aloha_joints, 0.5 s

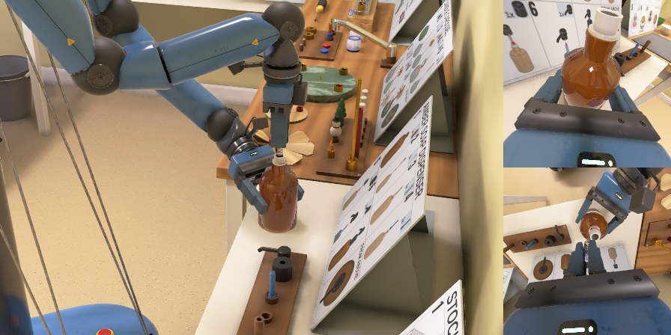R joints -20 24 82 0 -106 26, 549 -45 207, 1 0 -100, 10 99 0, 11. L joints -15 10 46 105 -33 59, 553 -30 62, 62 -71 -34, -75 -66 0, 80. Torso joints 830. Base. Camera 627 -1214 831, -10 86 -51, 99 12 1
[-0.258, 0.180, 0.808, 1.841, -0.579, 1.026, 0.85, -0.352, 0.421, 1.428, -0.005, -1.844, 0.455, 0.12, 0.830, 0.000, 0.000, 0.000]

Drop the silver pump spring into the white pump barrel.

[-0.256, 0.180, 0.807, 1.839, -0.580, 1.028, 0.75, -0.386, 0.438, 1.400, -0.001, -1.831, 0.490, 0.09, 0.830, 0.000, 0.000, 0.000]
